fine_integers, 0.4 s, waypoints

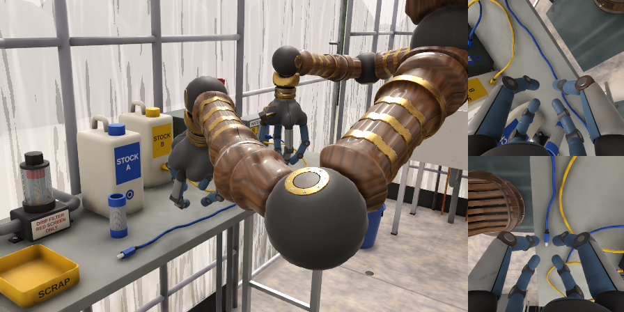R 552 -25 77, 0 0 -100, 71 -70 1, 43, tips 0 -32 178, 32 0 179, 0 31 178, -32 0 179. L 563 345 81, 40 -32 -86, -92 -16 -37, 43, tips 0 31 179, 32 0 179, 0 -31 178, -32 0 179. Base. Camera -87 1067 462, 57 -77 -29, -80 -60 2
55221,-2463,7741,28958,12048,38,4347,0,-3171,17849,3191,-16,17887,-6,3137,17833,-3234,32,17894,56305,34490,8095,-22184,20179,-8200,4307,0,3144,17873,3172,-21,17873,40,-3123,17835,-3159,-2,17898,0,0,0

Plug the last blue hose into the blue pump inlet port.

55210,-2460,7745,28961,12050,42,4355,0,-3159,17933,3236,-21,17861,-12,3187,17835,-3229,31,17898,56655,23848,9054,-18208,23523,-12904,4338,0,3143,17877,3161,-12,17876,17,-3060,17807,-3151,-10,17902,5,-1,0
